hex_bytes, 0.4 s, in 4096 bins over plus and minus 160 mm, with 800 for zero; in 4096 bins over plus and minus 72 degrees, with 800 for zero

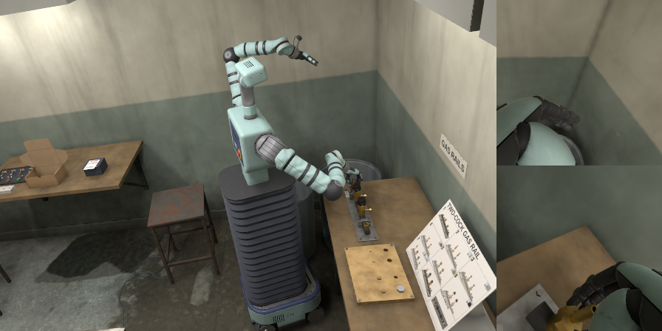R 354 1233 1667, 0 100 0, 100 0 9, 16, tips 3 25 103, 19 54 105, 4 54 105. L 245 690 2020, 76 53 -37, -20 -36 -91, 81, tips 13 10 103, 18 -89 104, 3 -89 105. Base. Camera 1287, -8 53 85, 99 16 0

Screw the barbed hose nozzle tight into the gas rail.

800800800800800800B0A7E278480C80885D80C7FF84D80B7FF7FD7FE800800800000800800800800800800800800800800800800
